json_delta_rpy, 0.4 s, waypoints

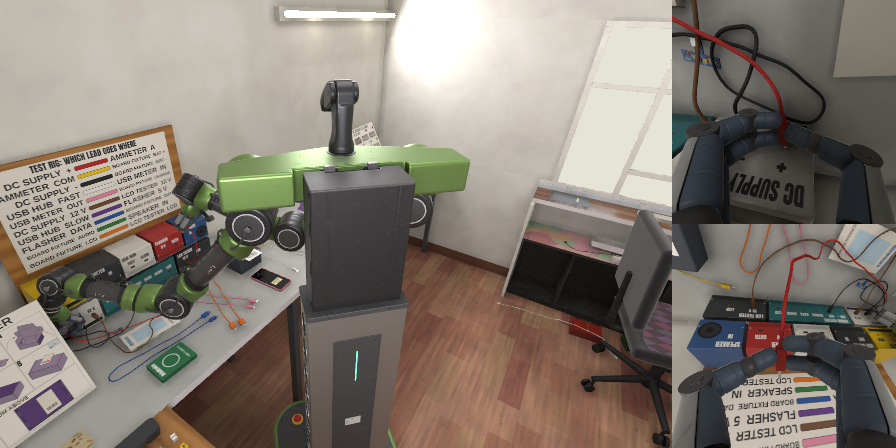R 434 468 1082, 22 43 -88, -84 54 5, 5, tips 0 -15 128, 12 7 131, -12 7 131. L 237 847 836, 26 -5 -97, -55 82 -19, 3, tips 0 9 126, 12 -10 129, -12 -11 132. Base. Camera -769 210 1757, 84 -21 -50, -23 -97 2

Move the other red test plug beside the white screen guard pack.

{"right": {"position": {"x": 0.0, "y": 0.7, "z": -0.3}, "grip": 0.00, "thumb": {"thumb_x": 0.0, "thumb_y": 4.2, "thumb_z": -2.1}, "index": {"index_x": 0.0, "index_y": -4.9, "index_z": -2.4}, "middle": {"middle_x": 0.0, "middle_y": -5.0, "middle_z": -3.0}}, "left": {"position": {"x": -8.2, "y": -7.7, "z": -4.2}, "rotation": {"roll": -2.9, "pitch": 3.9, "yaw": -0.8}, "grip": 0.00, "thumb": {"thumb_x": 0.0, "thumb_y": -6.0, "thumb_z": -3.0}, "index": {"index_x": 0.0, "index_y": 8.0, "index_z": -2.0}, "middle": {"middle_x": 0.0, "middle_y": 11.0, "middle_z": -6.0}}, "base": {"forward": 0.1, "left": 0.1, "turn_left": 0.0}}
